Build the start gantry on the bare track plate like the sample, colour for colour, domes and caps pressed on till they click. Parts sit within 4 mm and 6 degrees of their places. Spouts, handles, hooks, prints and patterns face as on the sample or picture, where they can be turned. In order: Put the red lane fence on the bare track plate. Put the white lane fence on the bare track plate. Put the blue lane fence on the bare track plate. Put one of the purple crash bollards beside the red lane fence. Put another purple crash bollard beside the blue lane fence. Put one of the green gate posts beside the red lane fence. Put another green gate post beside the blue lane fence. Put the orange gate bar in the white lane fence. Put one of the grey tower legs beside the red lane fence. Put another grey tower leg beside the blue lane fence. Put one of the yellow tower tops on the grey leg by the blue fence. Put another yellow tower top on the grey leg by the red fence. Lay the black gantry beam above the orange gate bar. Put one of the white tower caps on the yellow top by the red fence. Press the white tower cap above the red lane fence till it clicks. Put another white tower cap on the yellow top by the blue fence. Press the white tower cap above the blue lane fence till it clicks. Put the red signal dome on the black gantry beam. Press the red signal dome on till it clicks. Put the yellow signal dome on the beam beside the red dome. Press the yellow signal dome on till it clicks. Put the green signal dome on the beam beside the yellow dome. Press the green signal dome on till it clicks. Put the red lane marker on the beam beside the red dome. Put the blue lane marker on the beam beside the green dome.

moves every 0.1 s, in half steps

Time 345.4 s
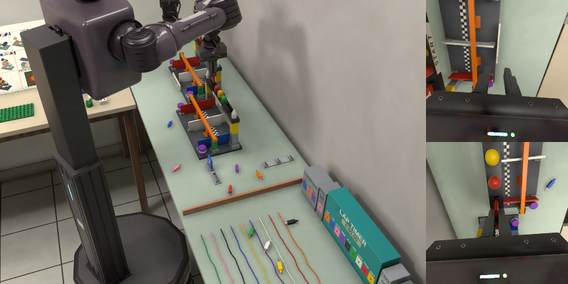C540 R492748647500600500406500467005e503650578 L448751710500600500405500468025e384648689

hold
hold
hold
R501502498
R501506498
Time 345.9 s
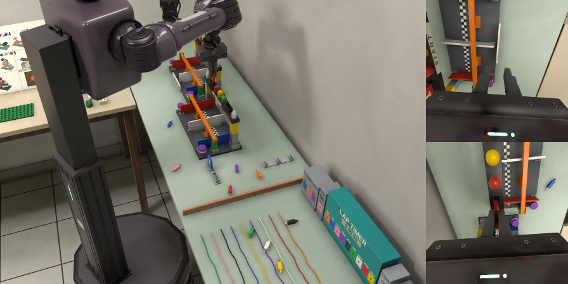C540 R492748647500600500406500467005e503650578 L448751710500600500405500468025e384648689

R499510498
R499510498
R499510498
R499510496
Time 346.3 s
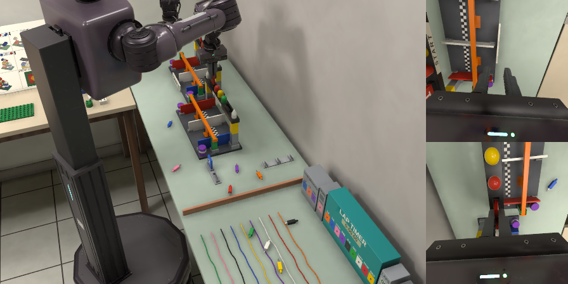C540 R492751647500600500406500467005e503651579 L448751710500600500405500468025e384648689

R499510496
R499508496
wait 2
R499500496500500500521
hold
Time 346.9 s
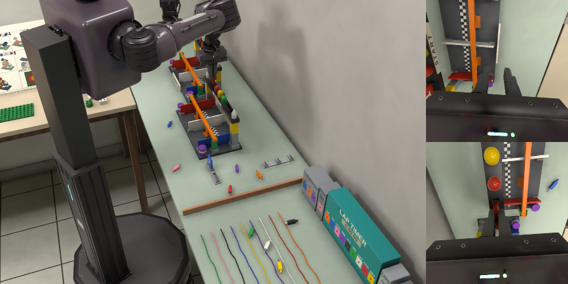C540 R492752647500600500406500467005e503652579 L448751710500600500405500468025e384648689

R499498498
hold
hold
R499494496
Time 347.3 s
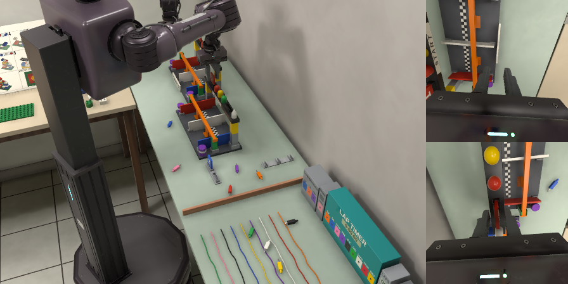C540 R492752647500600500406500467026e503652579 L448751710500600500405500468025e384648689

R499482496e495486505
R500468494
R499458481
R499456465
